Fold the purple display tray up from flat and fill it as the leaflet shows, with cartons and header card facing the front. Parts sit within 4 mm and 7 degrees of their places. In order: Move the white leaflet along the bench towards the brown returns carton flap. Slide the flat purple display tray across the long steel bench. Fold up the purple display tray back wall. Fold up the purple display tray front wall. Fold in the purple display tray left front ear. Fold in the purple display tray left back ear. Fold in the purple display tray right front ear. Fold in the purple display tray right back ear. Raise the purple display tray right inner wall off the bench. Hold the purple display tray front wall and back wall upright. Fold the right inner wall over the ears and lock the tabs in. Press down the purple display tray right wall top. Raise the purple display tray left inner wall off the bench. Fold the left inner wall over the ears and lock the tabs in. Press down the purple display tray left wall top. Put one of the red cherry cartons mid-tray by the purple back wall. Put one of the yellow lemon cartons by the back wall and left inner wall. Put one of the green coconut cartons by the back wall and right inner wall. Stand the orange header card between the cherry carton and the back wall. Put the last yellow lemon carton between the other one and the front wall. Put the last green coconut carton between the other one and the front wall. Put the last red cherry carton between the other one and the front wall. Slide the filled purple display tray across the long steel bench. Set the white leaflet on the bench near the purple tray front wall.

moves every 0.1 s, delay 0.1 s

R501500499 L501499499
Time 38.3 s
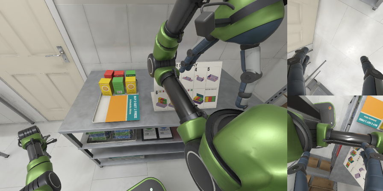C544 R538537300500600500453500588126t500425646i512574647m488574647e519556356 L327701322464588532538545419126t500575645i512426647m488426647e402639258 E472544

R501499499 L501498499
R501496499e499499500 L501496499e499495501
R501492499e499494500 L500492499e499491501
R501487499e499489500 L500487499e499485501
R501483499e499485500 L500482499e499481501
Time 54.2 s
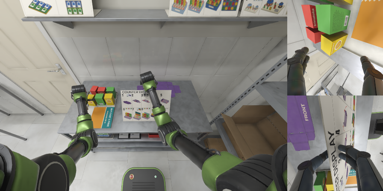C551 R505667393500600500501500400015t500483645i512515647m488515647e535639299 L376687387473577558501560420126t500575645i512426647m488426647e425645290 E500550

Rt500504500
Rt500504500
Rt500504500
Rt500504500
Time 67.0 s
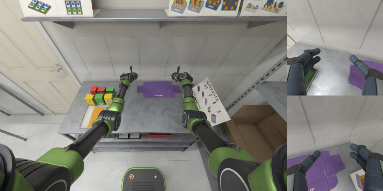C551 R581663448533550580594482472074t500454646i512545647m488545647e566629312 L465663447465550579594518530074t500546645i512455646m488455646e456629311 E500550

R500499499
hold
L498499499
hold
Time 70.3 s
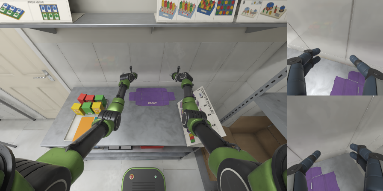C551 R581664448533550580594482472074t500454646i512545647m488545647e566629312 L465663447465550579594518530074t500546645i512455646m488455646e455629311 E500550

R499516498e500514503 L499516498e500514503
R500523499e500519503 L500522499e500519503
R500529499e500523503 L500529499e500523503
R500533498e500525503 L500533498e500525503
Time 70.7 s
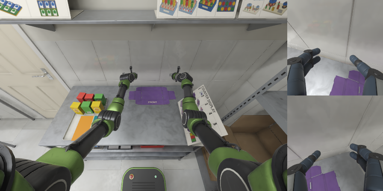C551 R581664448533550580594482472074t500454646i512545647m488545647e566627312 L465663447465550579594518530074t500546645i512455646m488455646e456628311 E500550

R499531498e500525503 L500532498e500525503
R499529498e500525503 L499529498e500525503
R499528498e500525503 L499528498e500525503
R499527498e500525503 L499527498e500525503
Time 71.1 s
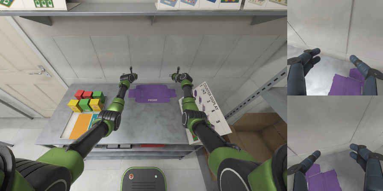C551 R581665448533550580594482472074t500454646i512545647m488545647e566627312 L465665447465550579594519530074t500546645i512455646m488455646e456628311 E500550

R499527498e500524503 L499527498e500525503
R499526498e500524503 L500526499e500524503
R499527498e500524503 L500527499e500524503
R500526498e500524503 L500526499e500524503
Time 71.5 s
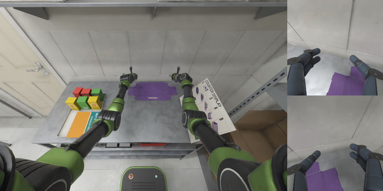C551 R581665448533550580594482472074t500454646i512545647m488545647e566627312 L465665447465550579594518530074t500546645i512455646m488455646e456628311 E500550

R500526499e500524503 L500526498e500525503
R500526499e500524503 L499526498e500525503
R499525499e500525503 L499526498e500525503
R499527498e500525503 L499527498e500525503
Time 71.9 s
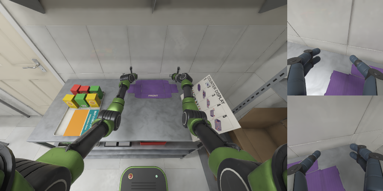C551 R581665448533550580594482472074t500454646i512545647m488545647e566627312 L465665447465550579594518530074t500546645i512455646m488455646e456628311 E500550

R499526498e500525503 L500526499e500525503
R499527498e500525503 L500527499e500525503
R499527499e500525503 L500527499e500525503
R500527499e500525503 L500527498e500526503
